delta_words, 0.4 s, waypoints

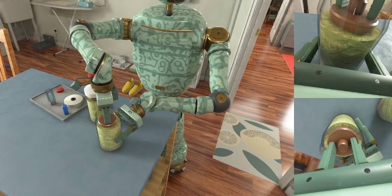R -133 446 492, 0 100 -1, -27 0 96, 33. L -129 528 493, -73 23 -64, -66 0 75, 93. Base. Camera 594, 2 59 81, 100 -3 0

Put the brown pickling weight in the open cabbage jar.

R left 2 up 81 away 4 tipaway 0 L up 2 away 1 tipaway 0 close 7 B500500500
